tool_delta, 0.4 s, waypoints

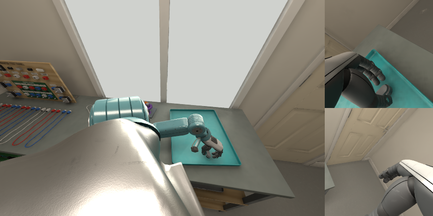R 408 72 -62, 0 100 0, 95 0 32, 96, tips 15 -12 123, 21 106 124, 4 106 125. L 240 546 258, 0 100 0, -99 0 16, 32, tips 15 -23 124, 24 -70 126, 6 -71 126. Base. Head 71 42. Camera 577, 0 66 75, 100 0 0

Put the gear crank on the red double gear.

R500500500 L500500511500500500501t500500500i500500500m500500500 B500500500
